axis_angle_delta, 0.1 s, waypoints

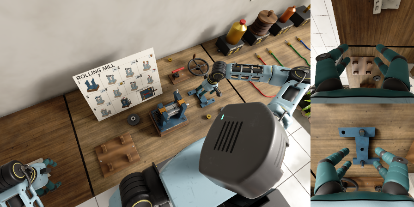R 368 -304 71, 0 0 -100, 0 100 0, 56, tips 18 -36 131, 19 36 131, -19 36 131, -19 -36 131. L 268 533 201, 0 0 -100, 100 1 0, 61, tips 19 39 131, 19 -39 131, -19 -39 131, -19 39 131. Base. Camera 104 183 915, 35 -21 -91, -44 -90 4

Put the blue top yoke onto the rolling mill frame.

right position: 0.2 0.0 -3.8; rotation: 0.24 -0.08 -0.97 0.5; gripper: 5.6; thumb: 0.0 0.0 0.0; index: 0.0 0.0 0.0; middle: 0.0 0.1 0.0; ring: 0.0 0.0 0.0
left position: 0.0 0.0 0.0; rotation: -0.23 0.11 -0.97 0.2; gripper: 6.2; thumb: 0.0 0.0 0.0; index: 0.0 0.0 0.0; middle: 0.0 0.0 -0.1; ring: 0.0 0.0 0.0
base: 0.0 0.0 0.0
